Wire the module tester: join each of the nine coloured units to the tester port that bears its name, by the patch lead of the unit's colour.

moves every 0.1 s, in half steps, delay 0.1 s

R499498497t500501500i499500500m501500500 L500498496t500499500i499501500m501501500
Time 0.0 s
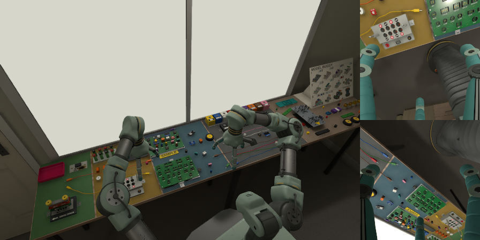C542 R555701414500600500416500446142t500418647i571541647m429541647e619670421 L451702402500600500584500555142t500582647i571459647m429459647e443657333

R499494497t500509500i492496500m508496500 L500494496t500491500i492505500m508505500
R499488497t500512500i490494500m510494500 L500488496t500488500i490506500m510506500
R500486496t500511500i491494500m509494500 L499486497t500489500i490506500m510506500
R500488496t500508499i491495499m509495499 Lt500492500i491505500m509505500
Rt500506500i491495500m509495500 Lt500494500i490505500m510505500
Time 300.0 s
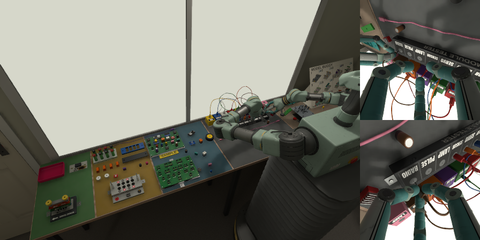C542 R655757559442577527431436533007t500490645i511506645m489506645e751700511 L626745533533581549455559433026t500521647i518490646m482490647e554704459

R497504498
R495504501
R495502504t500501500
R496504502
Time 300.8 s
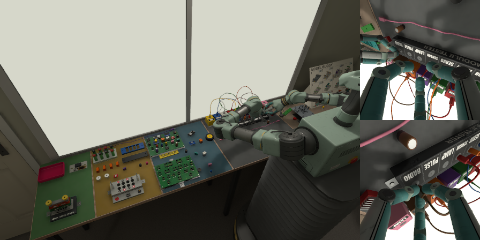C542 R654760559442577527431436533007t500491645i511506645m489506645e750701511 L626745533533581549455559433026t500521647i518490646m482490647e554704459

Ri483497491
hold
hold
R499508497t500503498i478494487m521493487
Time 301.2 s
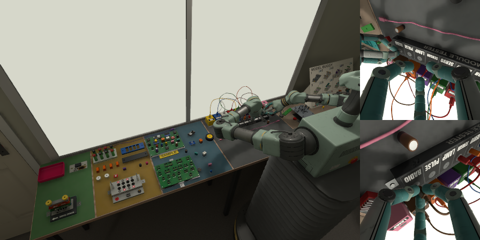C542 R654760559442577527431436533007t500491645i511507645m489507645e750702511 L626745533533581549455559433026t500521647i518490646m482490647e554704459

R499514497t500510494i471490479m529489479
R500516496t500511493i470489477m530488477
R500514496t500510494
R500506496t500509496
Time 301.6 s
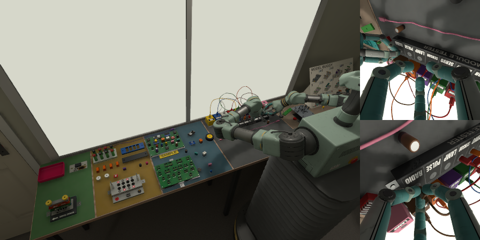C542 R654761559442576528431435533005t500493643i510506645m490507645e750702511 L626745533533581549455559433026t500521647i518490646m482490647e554704459

R500502496t500506497i478490485m522490485
R500500496t500502499i492497496m508497496
Rt500499499i501500500m499500500
Rt500498500i501501500m499501500
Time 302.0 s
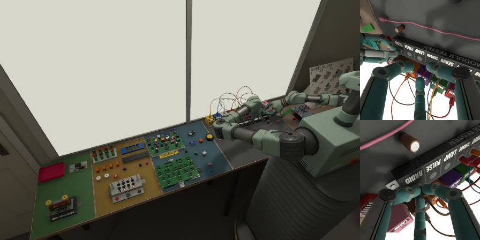C542 R654761559442577527431436533007t500492644i511507645m489507645e750702511 L626745533533581549455559433026t500521647i518490646m482490647e554704459

Rt500498500i501501500m499501500
hold
R499494497
R499478497
R498462499m501500499
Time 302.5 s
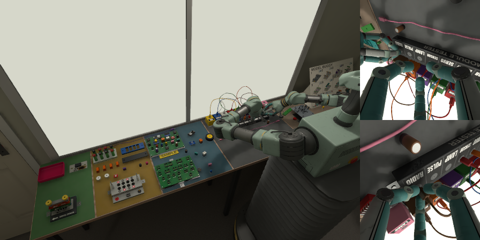C542 R654762559442577527431436533011t500490643i513508645m487508646e750702511 L626745534533581549455559433026t500521647i518490646m482490647e554704459

R498458499
R498468499
hold
Ri499499499
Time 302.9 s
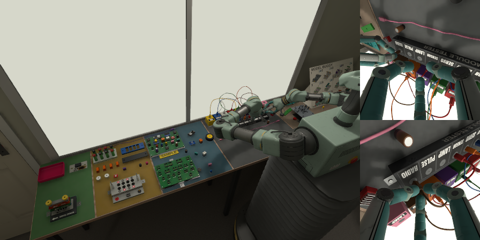C542 R654757559442577527431436533011t500490644i513508645m488508645e750700512 L626745533533581549455559433026t500521647i518490646m482490647e554704459

R498496496
R498496496t500498503i499499502m500499502
Rt500499503
Ri499499502m501499502
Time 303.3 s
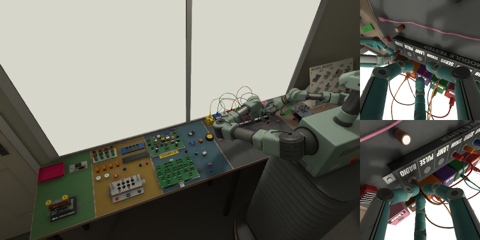C542 R654756559442577527431436533011t500489645i512507646m487508646e750699512 L626745534533581549455559433026t500521647i518490646m482490647e554704459

Rt500496501i496498500m503498500
Ri495497500m504497500
Ri495497500m505497500
Rt500499500i495497500
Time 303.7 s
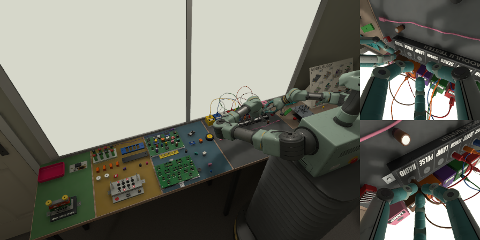C542 R654756559442577527431436533009t500486647i509506647m490506647e750699512 L626745533533581549455559433026t500521647i518490646m482490647e554704459

Rt500501500i498499499m502499499
Rt500508497i490494494m509495494
Rt500516492i480489486m519490487
Rt500522487i472485477m527485478
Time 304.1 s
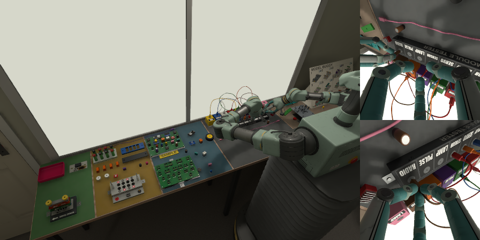C542 R654756559442577527431436533004t500489646i508504647m491504646e750699512 L626745533533581549455559433026t500521647i518490646m482490647e554704459

Ri472485476m528486477
Rm528486478
R498502499i473487478
R499506497
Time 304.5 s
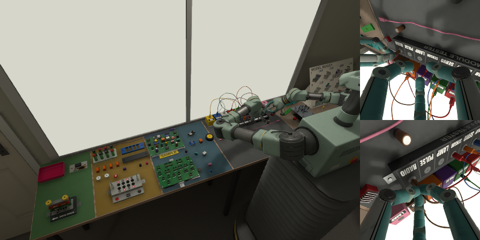C542 R654756559442577527430436533000t500493643i507501645m492502646e750699512 L626745533533581549455559433026t500521647i518490646m482490647e554704459

R503508495
R506512494
R506518494
R506526494t500512492i474486479m525489481
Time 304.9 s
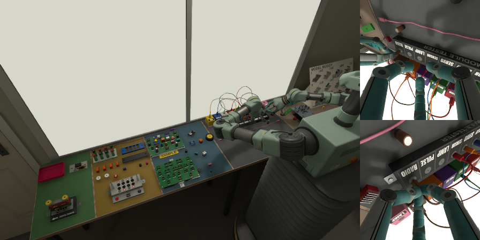C542 R655756559442576527431436533000t500496642i507503646m493501645e751699511 L626745533533581549455559433026t500521647i518490646m482490647e554704459

R504532493t500512492i473485478m526488480
R504536493m526487479
R504532493t500509495i477487483m522488484
Rt500505498i482489487m517491488
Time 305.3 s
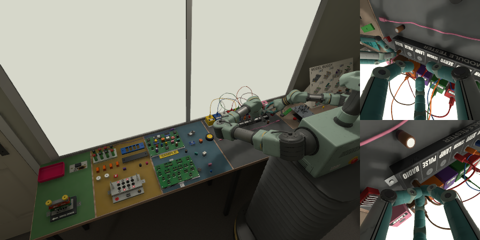C542 R655758559441575528432434532000t500497641i506504646m493504646e751701511 L626745533533581549455559433026t500521647i518490646m482490647e554704459

Rt500501500i487492491m512493492
Rt500496502i492494495m508495496
Rt500496502i493494496m507495497
hold
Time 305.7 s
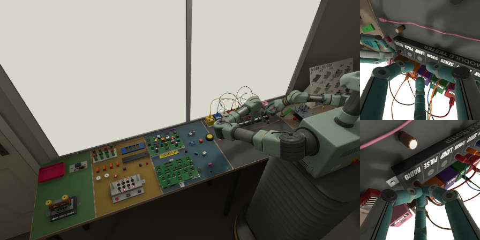C542 R655758559440575528432434532000t500495643i507506646m492506646e752701510 L626745533533581549455559433026t500521647i518490646m482490647e554704459

hold
hold
Rm507494496
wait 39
R500516496
R500510496i493493496
R499504497t500496501i497495497m503496498
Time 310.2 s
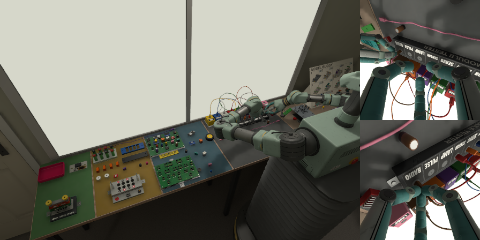C542 R655758559441575528432434532003t500493644i507507647m492507646e752701510 L626745533533581549455559433026t500521647i518490646m482490647e554704459

R500502496t500490502i505500499m495500499 L498498499
R500500496t500487502i510504500m490504500
R500496496t500490502i511504501m489505501
Ri511504501m490505501
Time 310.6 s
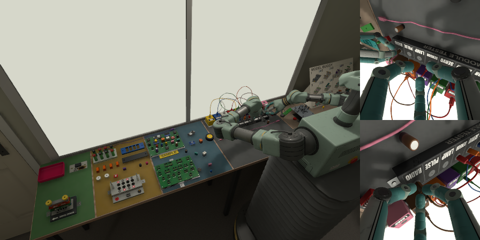C542 R655759559442577527431436533016t500482646i512508646m487508645e751701511 L625745534533581549455559433026t500521647i518490646m482490647e554704459

R500488496i505502501m496502501
R509482494i501501500m499500500 L497492493
R518470490 L496488491499502502500
R531450484501498498500 L494482487
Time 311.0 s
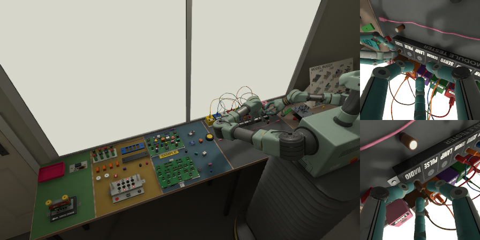C542 R656757558442577527431436533027t500479647i519511647m481511646e752700511 L625745533533581549455559433026t500521647i518490646m482490647e553704459

R541432478500496496500m501500500 L491476483498504503500
R553410471501492491500 L486468480498506503500
R559398468502486485500 L482460475497508505500
R554402472505478477500 L472456469496510507500
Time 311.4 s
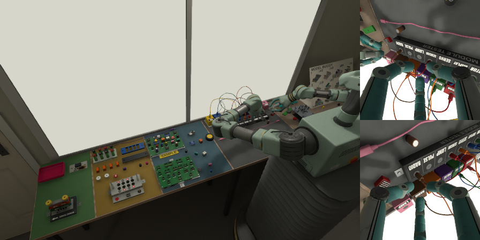C542 R663747555444578526428438531027t500479647i519511647m482511646e758694509 L624741531533582547452557434026t500521647i518490646m482490647e552701458

R541420478506472471500 L462458466495510509500
R523444486506468466500 L450466463494512510500
R509464494506466464500 L441474462493514512500
R499474497507466462500 L436482463492516514500
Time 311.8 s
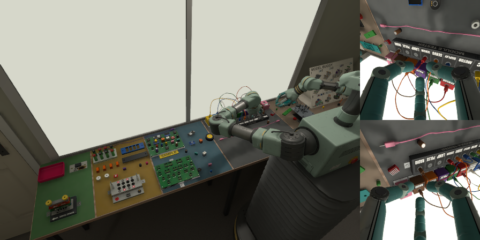C542 R670734552453586521415449517027t500479647i518511647m482511646e762683509 L618735526531585543445553435026t500521647i518490646m482490647e547694456

R498480499507466462500 L433486464492518514500
R498480499507466462500 L433488464493518515500
R499480497506466464500 L434488462493518515500
R499480497507466465500 L436490463493518515500
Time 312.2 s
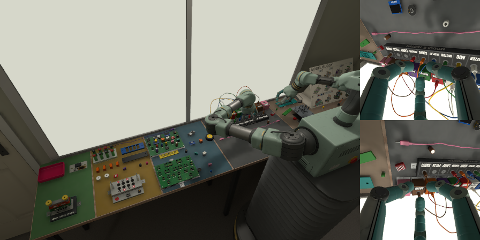C542 R671732552469593516405468498027t500479647i518511647m482511646e755678514 L607733520528589537435546439026t500521647i518490646m482490647e540688451

R499480497508466463500 L435490465492516514500
R498480499508466463500 L435490465492516514500
R497480498507466462500 L433488464492516514500
R498480499507466462500 L433488464492518514500
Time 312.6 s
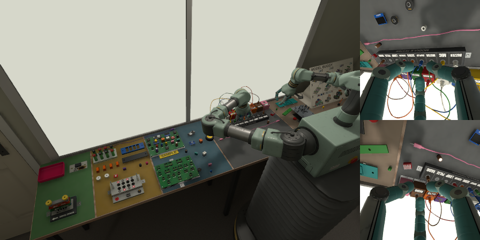C542 R671729552485598516403489479027t500479647i518511647m482511646e747673519 L596732515524592530427538444026t500521647i518490646m482490647e535684446

R499482497507466462500 L433488464492518514500
R499482497508466463500 L435488465492518514500
R500482496507466465500 L436488463493516515500
R500482496507466465500 L436490463493516515500
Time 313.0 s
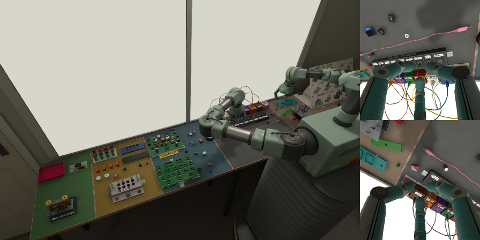C542 R671726552503598518409510460027t500479647i518511647m482511646e739667522 L585730509520595524419530450026t500521647i518490646m482490647e531680440

R500482496506466464500 L436490463493516515500
R499482497508466463500 L435490465492516514500
R499482497507464465500 L435490465492516514500
R501484498508462467500 L435490465492516514500
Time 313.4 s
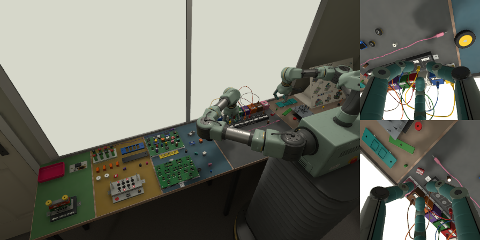C542 R671724552518595524422529444027t500479647i518511647m482511646e731663524 L574729503514597519412521457026t500521647i518490646m482490647e528677434

R500486500507460474500 L435488465492518514500
R500488500507456481500 L437488464492518514500
R501492503506452490500 L437488464492518514500
R501494505506450494500 L437488464493516515500
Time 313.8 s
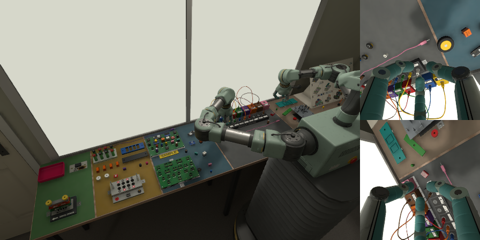C542 R671722552525591533442542430027t500479647i518511647m482511646e726660524 L563728498509599513407513465026t500521647i518490646m482490647e525675429

R500494507504450498500 L436488466493516515500
R500494507504450500500 L437488464493516515500
R500494507504450500500 L437490464492516514500
R500494507504450500500 L437490464492516514500
